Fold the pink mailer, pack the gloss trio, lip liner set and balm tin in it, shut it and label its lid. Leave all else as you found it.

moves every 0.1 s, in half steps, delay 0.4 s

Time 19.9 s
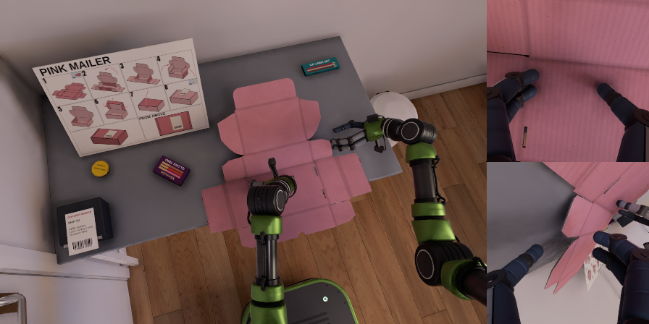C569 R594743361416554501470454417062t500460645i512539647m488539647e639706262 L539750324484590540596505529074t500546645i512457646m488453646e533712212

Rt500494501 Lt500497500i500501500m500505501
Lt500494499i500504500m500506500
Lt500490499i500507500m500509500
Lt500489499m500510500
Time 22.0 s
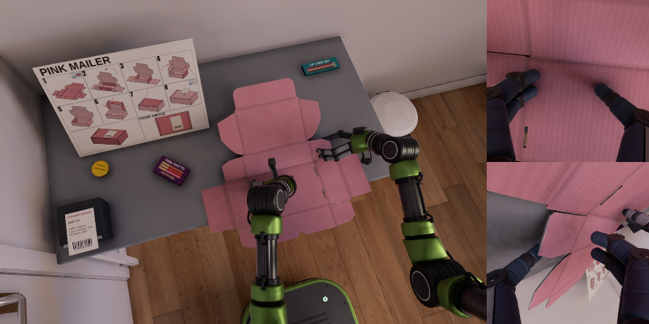C569 R583747354418558506464457417058t500462646i512536646m488537646e636710251 L539750324483590539596505529070t500543644i512457646m488454646e534712212

R436478454485486503500t500502499
R424502461t500503499
R424526473496498501500
R428542483
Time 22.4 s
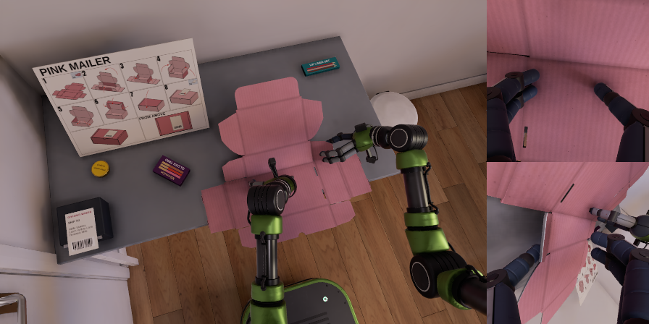C569 R582737347417554485476442422060t500460646i512536646m488537646e636708257 L539750324483590539596505528070t500542645i512457646m488453646e533712212

R444546494
R461540500
R479526502
R496514501t500500501
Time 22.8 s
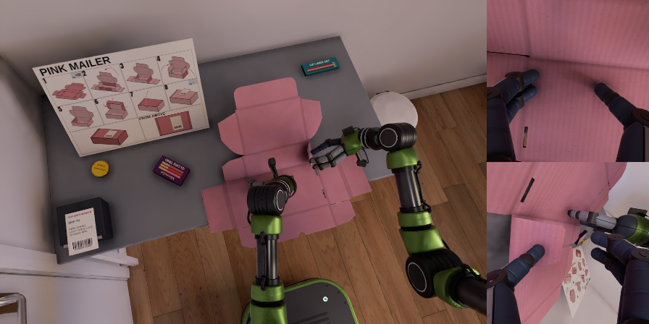C569 R572735340418552477481437425058t500462645i512536646m488537646e633708256 L539750324483590539596505528070t500542645i512457646m488453646e534712212

R528504504t500499501
R561502509
R587504525502500500500
R592506536504502499500t500498500
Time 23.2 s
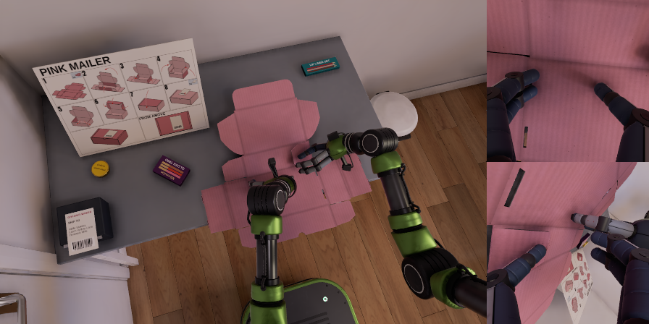C569 R564742339418551476481436425056t500463645i512536646m488537646e631708257 L539750324483590539596505528070t500543645i512457646m488453646e534712212

R580496525
R564484497502506498500
R544472448490526500500
R529472404475552501500
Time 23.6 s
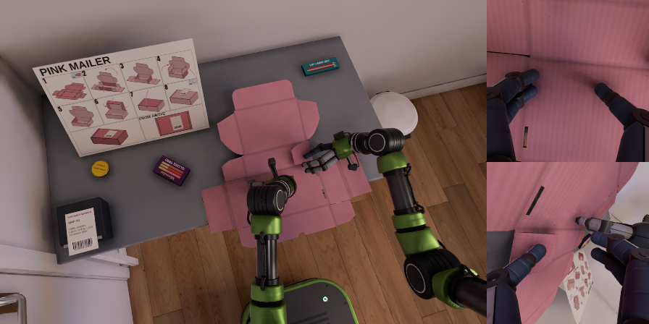C569 R571743341417551477481436425056t500463646i512536646m488537646e633708256 L539750324483590539596505528070t500543645i512457646m488454646e534712212

R512478370458580503500
R499484352446600505500
R492490347440612505500
R490492346435616507500
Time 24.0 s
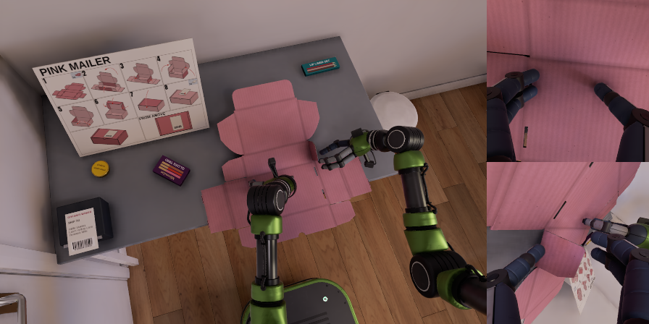C569 R583741342417552481478437426058t500462646i512536646m488537646e636709254 L539750324483590539596505528070t500543645i512457646m488453646e533712212

R489494352438616505500
R488494356440612505500
R487510370440612505500
R486532384440610505500
